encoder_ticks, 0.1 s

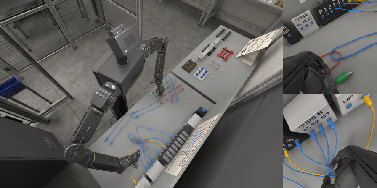R joints 1 85 -41 101 121 -35 67, 371 -343 136, 9 93 -35, 28 -37 -89, 10, tips 14 24 91, 14 55 91, 5 37 62, -8 34 55, -18 34 49. L joints 17 71 -86 116 -28 -22 102, 266 217 18, -9 -26 -96, -94 35 0, 7, tips 15 -25 90, 15 -54 91, 5 -37 62, -8 -34 55, -18 -33 50. Torso joints 934. Base. Camera 389 -399 1160, -21 41 -89, 87 49 2
2058,3015,1577,3195,3428,1647,2811,10,14,24,91,14,55,91,5,37,62,-8,34,55,-18,34,49,2241,2861,1074,3371,1735,1801,3207,7,15,-25,90,15,-54,91,5,-37,62,-8,-34,55,-18,-33,50,934,0,0,2048

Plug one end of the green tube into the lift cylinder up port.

2058,3014,1577,3195,3428,1647,2811,10,14,24,90,14,56,91,5,37,62,-8,34,55,-18,34,49,2215,2829,1086,3329,1691,1802,3243,3,15,-29,88,15,-49,89,5,-37,61,-8,-34,55,-18,-33,50,934,0,0,2048
